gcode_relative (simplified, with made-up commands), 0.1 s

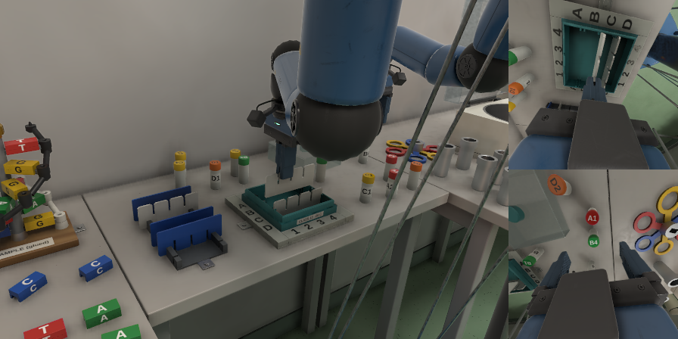R 477 -313 124, 0 0 -100, 0 -100 0, 94. L 370 51 101, 0 0 -100, -100 1 0, 2. Base. Camera -217 525 452, 75 -51 -42, -55 -84 3

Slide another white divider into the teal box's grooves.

T2 G91 G1 X0.0 Y-0.1 Z-3.0 A0.0 B0.0 C0.0 S0.0
